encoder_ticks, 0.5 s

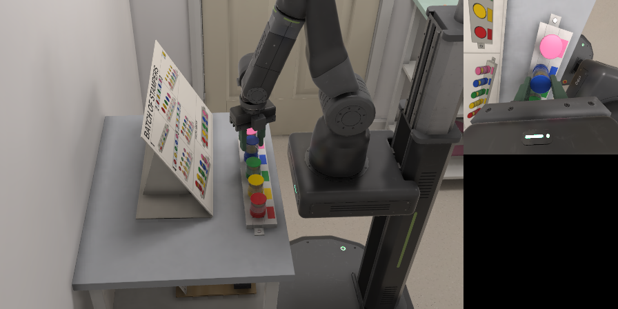R joints 0 26 134 0 19 -112, 277 -66 77, 0 0 -100, -93 -36 0, 39. Torso joints 469. Base. Camera 385 1047 1013, -4 -75 -66, -100 5 0
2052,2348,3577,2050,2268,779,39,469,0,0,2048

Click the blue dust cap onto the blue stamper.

2053,2362,3578,2052,2252,1153,0,469,0,0,2048
